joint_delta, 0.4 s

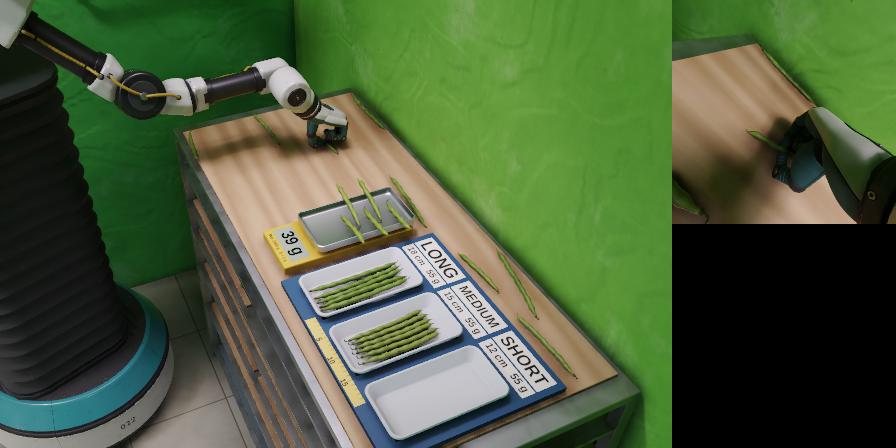R joints 35 28 52 28 -53 -10, 580 -494 5, 0 0 -100, 99 -15 0, 3, tips 18 31 107, 19 54 108, 7 43 74, -10 40 66, -21 39 59. Torso joints 428. Base. Camera -412 -1512 966, 54 54 -65, 71 -71 0

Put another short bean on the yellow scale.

R498502508499493504498t500504498i500498498m500500496r500500496l500500497 B500500500
